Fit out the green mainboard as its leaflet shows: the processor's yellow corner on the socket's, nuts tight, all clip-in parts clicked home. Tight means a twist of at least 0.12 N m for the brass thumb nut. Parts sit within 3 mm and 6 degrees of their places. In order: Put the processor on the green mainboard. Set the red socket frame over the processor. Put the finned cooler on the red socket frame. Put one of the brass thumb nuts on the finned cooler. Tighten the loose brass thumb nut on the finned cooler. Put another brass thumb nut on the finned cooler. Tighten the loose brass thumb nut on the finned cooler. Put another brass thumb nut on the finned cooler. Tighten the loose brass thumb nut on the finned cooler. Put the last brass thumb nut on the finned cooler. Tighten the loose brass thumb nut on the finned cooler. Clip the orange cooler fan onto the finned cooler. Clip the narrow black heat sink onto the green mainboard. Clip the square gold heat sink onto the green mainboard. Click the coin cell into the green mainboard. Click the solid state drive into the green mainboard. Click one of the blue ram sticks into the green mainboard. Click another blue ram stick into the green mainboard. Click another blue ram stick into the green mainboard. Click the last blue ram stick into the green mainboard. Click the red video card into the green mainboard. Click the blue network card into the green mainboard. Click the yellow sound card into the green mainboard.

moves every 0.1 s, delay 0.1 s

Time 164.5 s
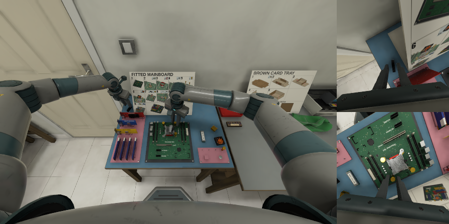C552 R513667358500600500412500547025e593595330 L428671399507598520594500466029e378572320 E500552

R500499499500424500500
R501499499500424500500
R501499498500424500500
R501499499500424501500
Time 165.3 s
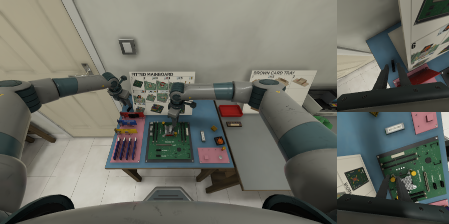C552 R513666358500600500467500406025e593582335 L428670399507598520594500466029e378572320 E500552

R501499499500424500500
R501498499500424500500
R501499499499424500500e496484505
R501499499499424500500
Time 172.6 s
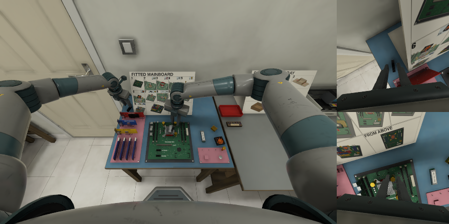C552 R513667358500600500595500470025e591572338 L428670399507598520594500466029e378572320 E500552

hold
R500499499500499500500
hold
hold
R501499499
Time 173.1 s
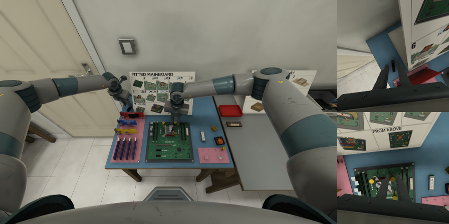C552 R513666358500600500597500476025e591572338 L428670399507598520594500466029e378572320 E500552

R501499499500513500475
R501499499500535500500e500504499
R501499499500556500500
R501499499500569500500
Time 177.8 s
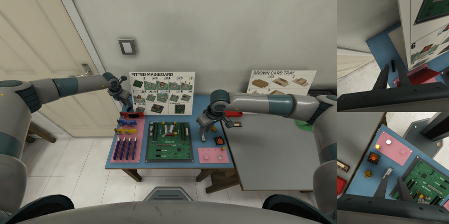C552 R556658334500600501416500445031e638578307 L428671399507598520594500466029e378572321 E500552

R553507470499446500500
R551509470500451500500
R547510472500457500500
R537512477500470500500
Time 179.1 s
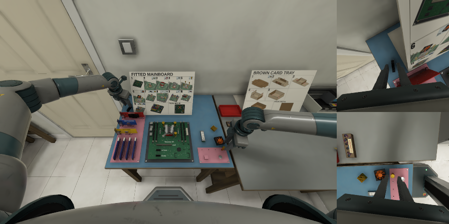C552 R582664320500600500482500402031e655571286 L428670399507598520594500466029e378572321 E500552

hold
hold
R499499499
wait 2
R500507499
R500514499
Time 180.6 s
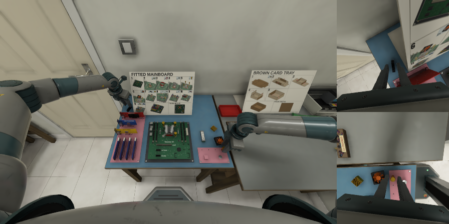C552 R582674320500600499482499402031e654575287 L428670399507598520594500466029e378572321 E500552

R499500499500500500468
hold
hold
hold
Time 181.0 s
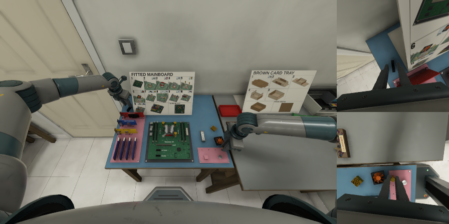C552 R582674320500600499482500402017e653575287 L428670399507598520594500466029e378572321 E500552

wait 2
R496489499500499501500
R491478501500496501500
R474469505500483501500
R457467509500469500500
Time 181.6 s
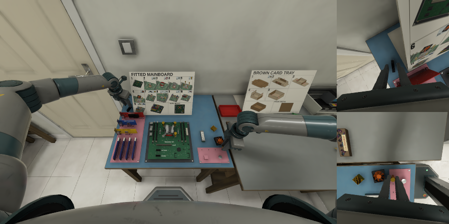C552 R580670320500600499484499401017e653574287 L428670399507598520594500466029e378572321 E500552

R443468512500455500500e464494556
R437470513500448499500e455493563
R435472513500444500500e450489563
R436474513500442500500e447486560
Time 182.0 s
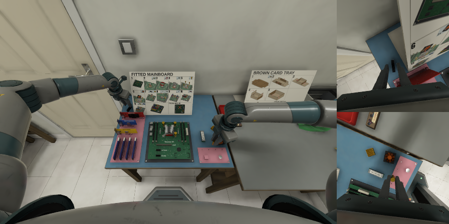C552 R563660324500600499533499406016e645572302 L428670399507598520594500466029e378572321 E500552

R438476512500441500500
R439477512500441500500
R439479512500441501500
R438480513500441501500
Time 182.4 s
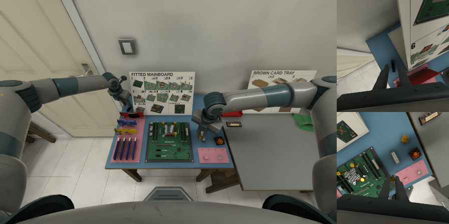C552 R540652329501600499588499453016e622567324 L428670399507598520594500466029e378572321 E500552

R437482513500441501500
R436484513501441501500e434481535
R435487513501442500500e433484531
R433491514501442500500e430486527
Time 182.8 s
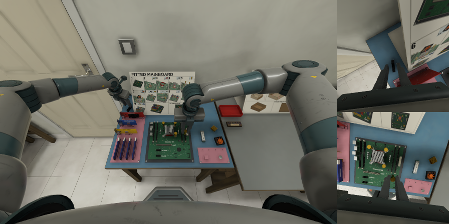C552 R522647333500600500599500510016e607563334 L428670399507598520594500466029e378572320 E500552

R432498514500443500500
R434509513500447501500
R449526510500461501500
R467540506501477501500
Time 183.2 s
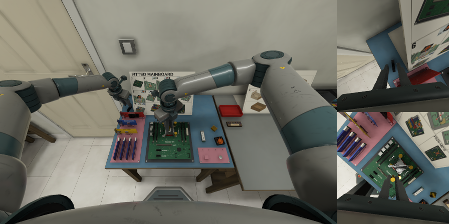C552 R500648338501600499575500567016e584559342 L428670399507598520594500466029e378572320 E500552

R485544502501490501500
R496538500
R500524499
hold
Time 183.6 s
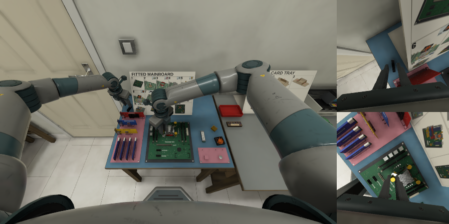C552 R494661339501600500565500576016e575568342 L428670399507598520594500466029e378572320 E500552

hold
hold
hold
hold
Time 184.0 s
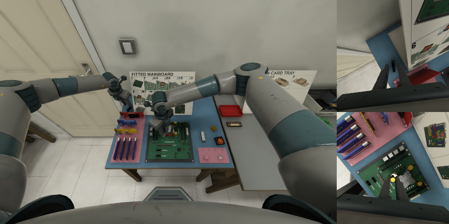C552 R494663339500600500565500576016e575570342 L428670399507598520594500466029e378572320 E500552

hold
hold
R502499499
hold
hold
R502499499
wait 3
R501502499
R500505499
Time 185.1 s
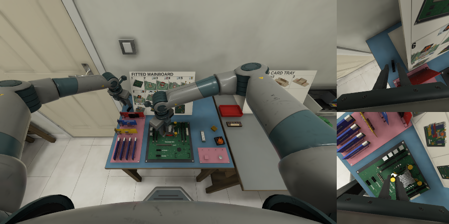C552 R494663339500600500565500576016e575570342 L428670399507598520594500466029e378572320 E500552

R500507499
R500507499
R501506499
R501505499
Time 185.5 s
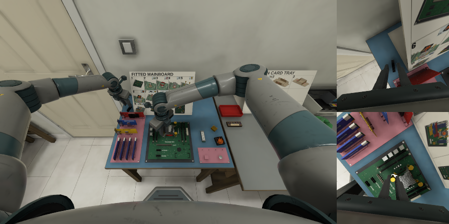C552 R494665339500600500565500576016e575572342 L428670399507598520594500466029e378572320 E500552

R501504499
hold
hold
R501499499
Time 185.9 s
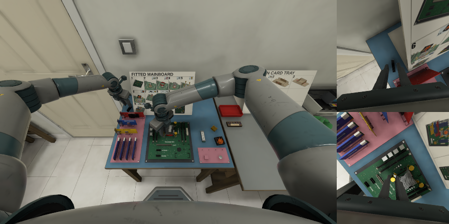C552 R494666339500600500565500576016e574572342 L428670399507598520594500466029e378572320 E500552

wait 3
R501500499500524500504
R501501499500548500500
R501501499500567500500
R501501499500574500500
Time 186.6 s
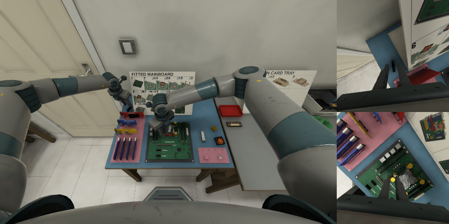C552 R494666339500600500579500561017e575574341 L428670399507598520594500466029e378572320 E500552

R501501499500576500500
R501501499500576500500
R501501499500576500500
R501501499501577500500
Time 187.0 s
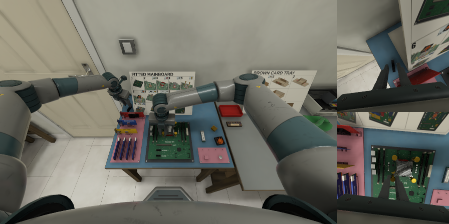C552 R494666339500600500596499472017e577582339 L428670399507598520594500466029e378572320 E500552

R501501499501577500500
R501501499500577500500
R501501499500577501500
R500501499500577501500
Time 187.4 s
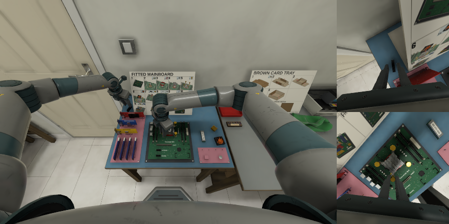C552 R494666339501600500542499409017e578589336 L428670399507598520594500466029e378572320 E500552

R500500499501577501500
R500500499500577500500
R500500499500577500500
R501500499500576500500
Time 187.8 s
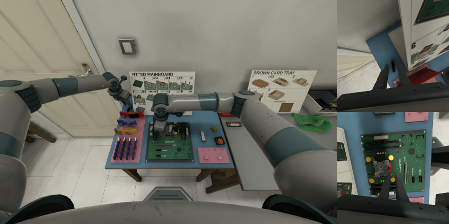C552 R494666339500600500458500409017e578598333 L428670399507598520594500466029e378572320 E500552

R501500499501576500500
R501500499501576501500
R501500499501577500500
R501500499501577500500
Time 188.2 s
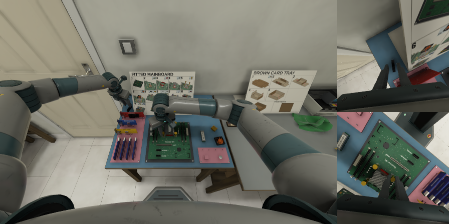C552 R494666339500600500404500473017e578607328 L428670399507598520594500466029e378572320 E500552

R501500499500577500500
R501500499500576500500
R501500499500576501500
R501500499500572501500
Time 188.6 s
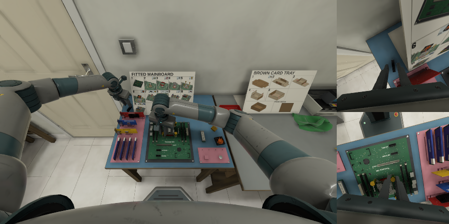C552 R494666339500600500417500555017e575617322 L428670399507598520594500466029e378572320 E500552

R501500499500553500500
hold
hold
R501500499500503500500
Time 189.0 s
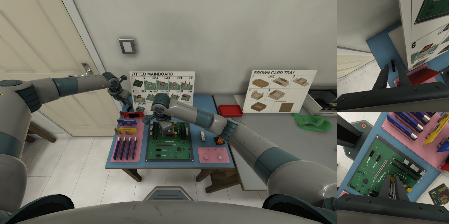C552 R494666339500600500458500591017e573622318 L428670399507598520594500466029e378572321 E500552

hold
hold
R500500499500477500510e511472521
R500500499500454500508e518444539
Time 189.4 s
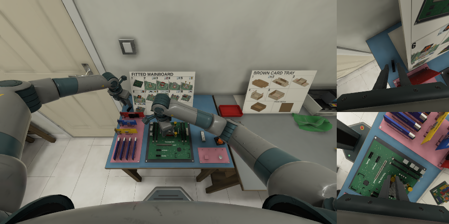C552 R494666339500600500459500591018e573621319 L428670399507598520594500466029e378572321 E500552

R502499500500435500500e519436542
R503499499500429500500
R503499499499426500500
R501499498499426500500
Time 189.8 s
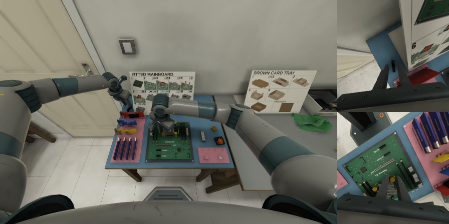C552 R494667339500600501416500554025e578606328 L428670399507598520594500466029e378572320 E500552

R501498499499426500500
R501499499499427500500
R501499499499426501500
R501499499500426501500
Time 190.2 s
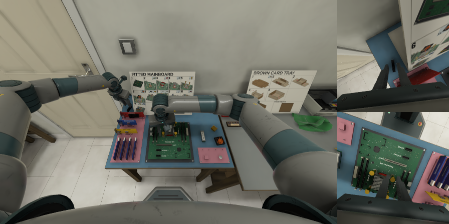C552 R494667339501600500404501473025e578597333 L428670399507598520594500466029e378572320 E500552

R501498499500426501500
R501499499500427500500
R501499499500427500500
R501499499500427500500e496475509
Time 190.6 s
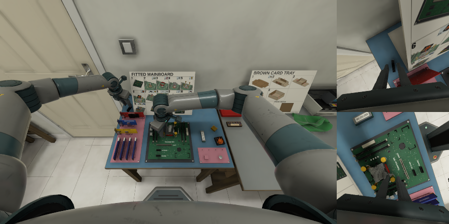C552 R494667339500600500455500411025e578589336 L428670399507598520594500466029e378572320 E500552

R501499499500426500500
R501498499500426500500
R501499499499426500500
R501499499499426500500
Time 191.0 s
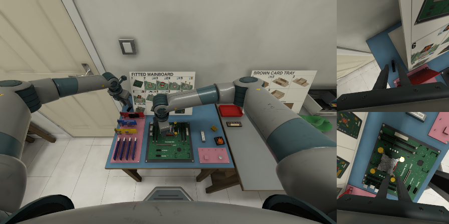C552 R494667339500600500536500407025e577581339 L428670399507598520594500466029e378572320 E500552

R501499499499426500500
R501499499500426500500
R501499499500426500500
R501499499500427500500
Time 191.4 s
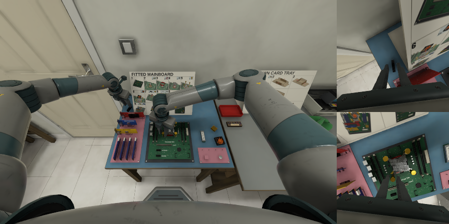C552 R494667339500600500593500464025e575575341 L428670399507598520594500466029e378572320 E500552

R500499499500427500500
R501499499500426500500
R501499499500426500500
R501499499500430500500e494484503
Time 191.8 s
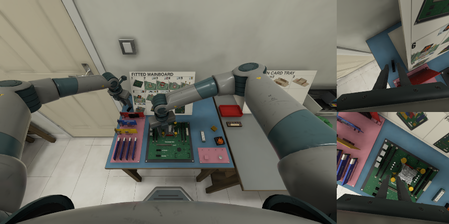C552 R494667339500600500584500554025e573568343 L428670399507598520594500466029e378572320 E500552

R501499499500449500500
R501499499
hold
hold
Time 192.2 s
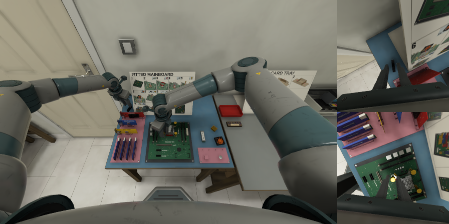C552 R494667339500600500545500589025e572565343 L428671399507598520594500466029e378572320 E500552

R501499499
hold
R501499499500512500487
R501499499500534500500
R501499499500555500500
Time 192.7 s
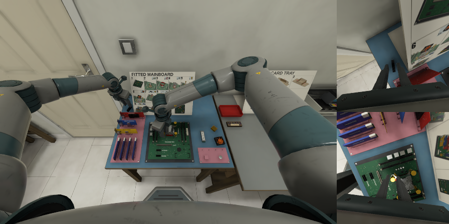C552 R494667339500600500549500587017e572566343 L428671399507598520594500466029e378572320 E500552

R501499499500568500500
R501499499500572500500
R501499499500573500493
R501499499500573500504e504514497
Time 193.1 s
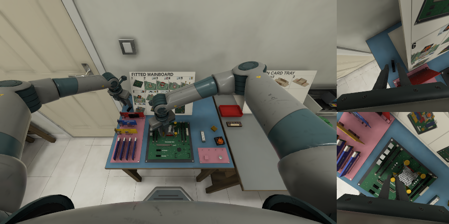C552 R494667339500600500595500532017e574571342 L428671399507598520594500466029e378572320 E500552

R501499499500573500500
R501499499500574500500
R501499499500574500500
R501499499501574500500
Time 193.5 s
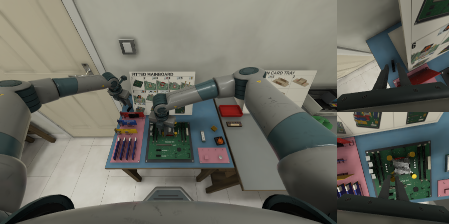C552 R494667339500600500592500461017e575574341 L428670399507598520594500466029e378572320 E500552

R501499499501573500500
R501499499500573500500
R500499499500573500500
R500499499500574500500
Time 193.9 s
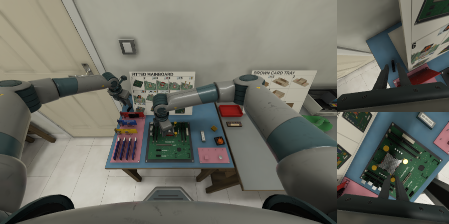C552 R494667339500600500523500403017e577583339 L428670399507598520594500466029e378572320 E500552

R500499499500574500500
R500499499501574500500
R500499499501573500500
R500499499501573500500
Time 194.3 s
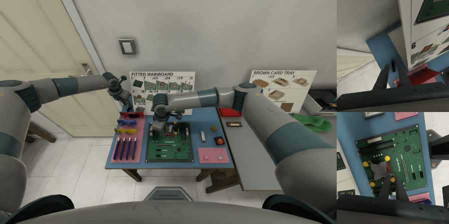C552 R494667339500600500453500412017e578589337 L428670399507598520594500466029e378572320 E500552

R501499499501573501500
R501499499501574501500
R501499499501574501500e500523489
R501499499500574500500
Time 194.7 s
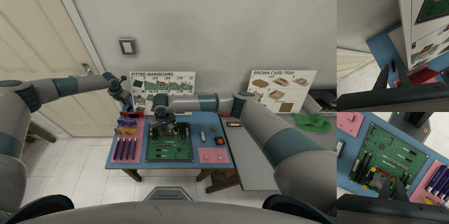C552 R494667339500600500403500475017e579597333 L428670399507598520594500466029e378572320 E500552

R501499499500573500500
R501499499500573500500
R501499499500573500500
R501499499500561500500
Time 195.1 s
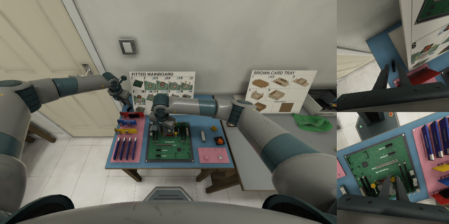C552 R494667339500600500417500555017e578605329 L428670399507598520594500466029e378572320 E500552

R501499499500539500500
hold
hold
hold
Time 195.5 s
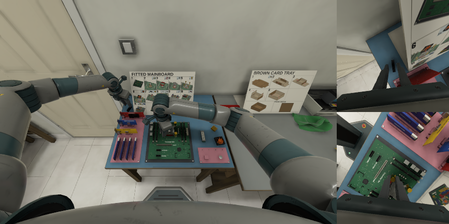C552 R494667339500600500457500590017e577611325 L428670399507598520594500466029e378572320 E500552

hold
R501499499500477500510
R501499499500453500508
R501499499500434500500
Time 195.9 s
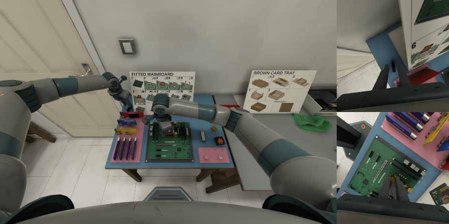C552 R494667339500600500454500589027e577610326 L428670399507598520594500466029e378572320 E500552

R501499499500428500500
R501499499500426501500
R501499499500425501500
R501499499500425500500
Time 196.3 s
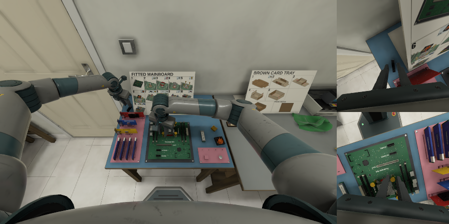C552 R494667339500600500405500531025e578602330 L428670399507598520594500466029e378572320 E500552

R501498499500425500500
R501498499500425500500
R501499499499425500500
R501499499499425500500
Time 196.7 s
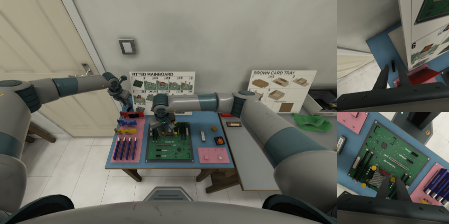C552 R494666339500600501414500449025e578594334 L428670399507598520594500466029e378572320 E500552

R501499499499425500500e497474510
R501499499500425500500
R501499499500425500500
R501499499500425500500
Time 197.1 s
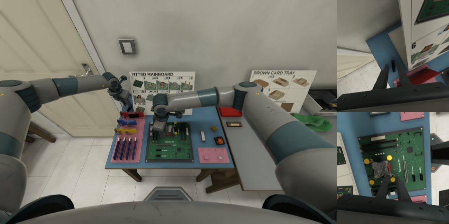C552 R494667339500600500492500400025e577584338 L428670399507598520594500466029e378572320 E500552

R501499499499425500500
R501499499499425500500
R501498499499426500500
R501499499500426500500
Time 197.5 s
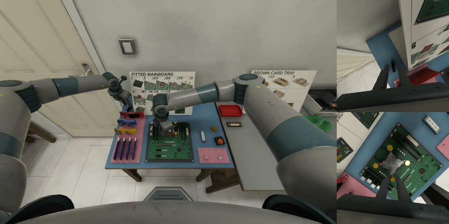C552 R494667339500600500569500428025e576577340 L428670399507598520594500466029e378572320 E500552

R501499499500425500500
R501499499500425500500
R501499499500425500500
R501499499500425500500e493481504
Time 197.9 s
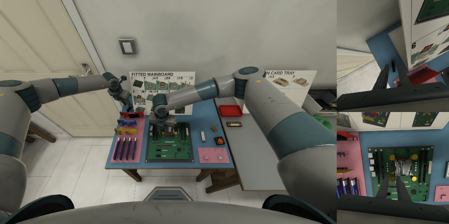C552 R494667339500600500600500504025e574571342 L428670399507598520594500466029e378572320 E500552

R500499499500425500500
R501499499500425500500
R501499499500429500500
R501499499500449500500
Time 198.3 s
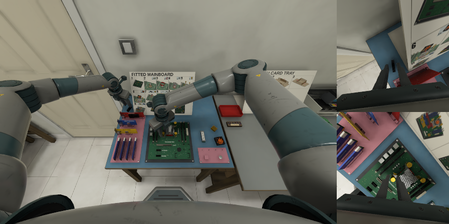C552 R494667339500600500571500571025e572567343 L428671399507598520594500466029e378572320 E500552

R501498499500471500500
hold
R501499499
hold
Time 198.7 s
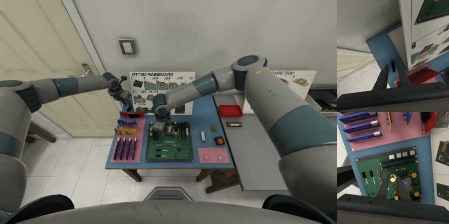C552 R494667339500600500532500595025e571564343 L428671399507598520594500466029e378572320 E500552

hold
R501499499500524500487
R501499499500548500500
R501499499500566500500
